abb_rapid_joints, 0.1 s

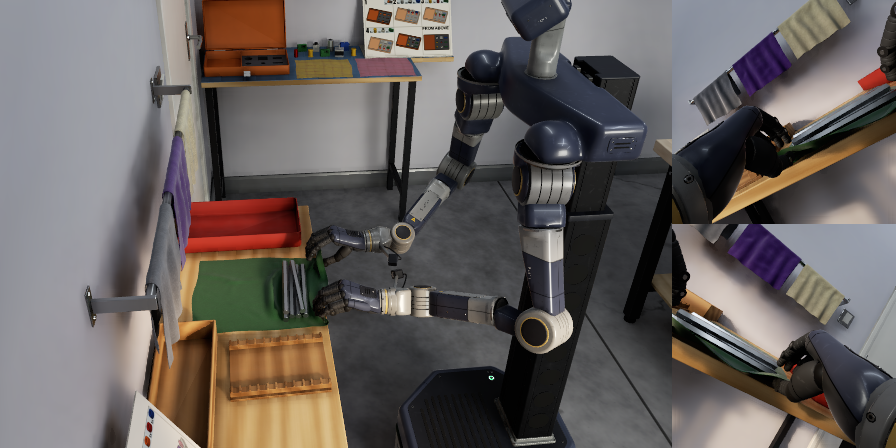R joints 86 23 -134 86 -95 -45 122, 508 -100 27, 80 8 -60, 60 0 80, 18, tips 15 30 124, 21 64 125, 4 63 126, -13 64 121, -28 66 109. L joints 84 23 -134 85 -95 -46 123, 509 97 26, 80 -9 -59, -59 0 -81, 14, tips 15 -34 123, 21 -62 125, 4 -63 125, -13 -61 122, -28 -63 109. Torso joints 594. Base. Camera 636 1322 1057, -11 -83 -54, -99 12 1
T_ROB_R: MoveAbsJ [85.7,22.9,-134.4,85.6,-94.5,-45.4,122.2], vmax, fine, tool0;
T_ROB_R: g_MoveTo 18.3;
T_ROB_R: Set_thumb [14.6,30.2,124.5];
T_ROB_R: Set_index [20.9,63.6,125.5];
T_ROB_R: Set_middle [4.2,63.5,125.6];
T_ROB_R: Set_ring [-12.7,63.6,121.5];
T_ROB_R: Set_little [-27.5,65.6,109.2];
T_ROB_L: MoveAbsJ [84.3,22.8,-133.7,85.0,-95.1,-45.8,122.7], vmax, fine, tool0;
T_ROB_L: g_MoveTo 13.5;
T_ROB_L: Set_thumb [15.3,-33.9,123.5];
T_ROB_L: Set_index [21.0,-61.7,124.6];
T_ROB_L: Set_middle [4.2,-63.2,125.5];
T_ROB_L: Set_ring [-12.6,-61.4,121.7];
T_ROB_L: Set_little [-27.8,-63.4,109.1];
Set_torso [594.0];
Set_base [0.0,0.0,0.0];

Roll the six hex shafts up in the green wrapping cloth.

T_ROB_R: MoveAbsJ [85.2,23.5,-131.1,91.7,-75.5,-39.9,105.1], vmax, fine, tool0;
T_ROB_R: g_MoveTo 18.6;
T_ROB_R: Set_thumb [14.6,29.9,124.5];
T_ROB_R: Set_index [20.9,63.5,125.7];
T_ROB_R: Set_ring [-12.7,63.7,121.4];
T_ROB_R: Set_little [-27.4,65.7,109.2];
T_ROB_L: MoveAbsJ [85.9,22.6,-131.2,91.1,-77.2,-39.0,105.2], vmax, fine, tool0;
T_ROB_L: g_MoveTo 18.2;
T_ROB_L: Set_thumb [14.6,-30.3,124.2];
T_ROB_L: Set_index [21.0,-63.6,124.8];
T_ROB_L: Set_middle [4.2,-62.7,125.2];
T_ROB_L: Set_ring [-12.6,-63.6,121.8];
T_ROB_L: Set_little [-27.7,-65.6,109.1];
